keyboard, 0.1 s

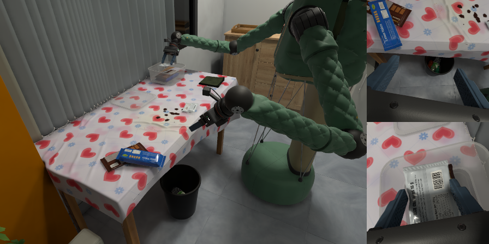R -135 542 1655, -35 72 -60, -86 0 51, 68. L 55 479 730, -52 71 47, 67 0 74, 89. Base. Camera 1430, -1 54 84, 100 3 0

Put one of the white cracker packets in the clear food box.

R> a1 f15 w3 x1
